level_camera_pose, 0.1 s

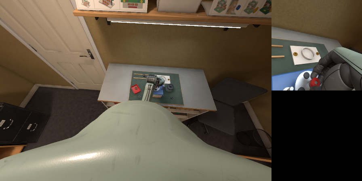R 203 775 476, -1 100 1, 79 0 62, 15, tips 18 39 148, 32 73 150, 8 73 150, -13 51 67. Camera 915, 0 88 47, 100 0 0
R551694369499600501579500562015t500500500i500500500m500500500r500500500

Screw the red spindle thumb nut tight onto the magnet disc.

R551694369500600500594500535000t504527490i497488496m499486494
